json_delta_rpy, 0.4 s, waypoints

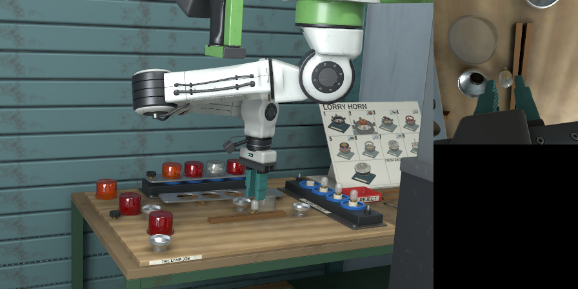R 618 -10 71, 0 0 -100, -98 -22 0, 25. Base. Camera -745 737 511, 89 -41 -20, -41 -91 5

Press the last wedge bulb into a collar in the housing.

{"arm": {"position": {"x": 0.5, "y": -0.6, "z": -26.7}, "rotation": {"roll": 0.0, "pitch": 0.1, "yaw": -2.8}}, "base": {"forward": 0.2, "left": 0.0, "turn_left": 0.0}}
